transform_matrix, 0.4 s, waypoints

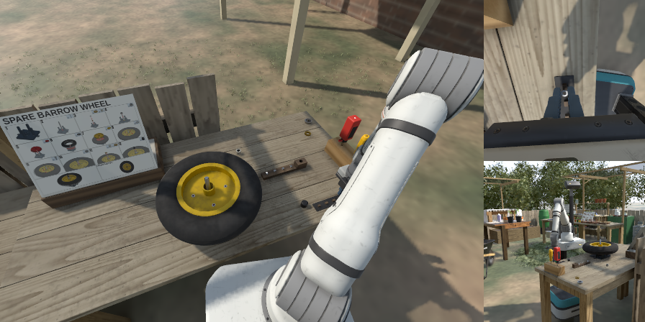R 398 -319 34, 0 -1 -100, -97 -23 0, 11. Base. Head -7 49. Camera 1 140 757, 65 -8 -75, -13 -99 0
matrix: 0.233 -0.973 0.003 0.398 -0.973 -0.233 -0.008 -0.319 0.008 -0.001 -1.000 0.034; gripper: 0.011
base: 0.000 0.000 0.000
head: -0.128 0.854

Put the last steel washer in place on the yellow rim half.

matrix: 0.390 -0.921 0.007 0.419 -0.921 -0.390 -0.004 -0.202 0.006 -0.005 -1.000 0.111; gripper: 0.009
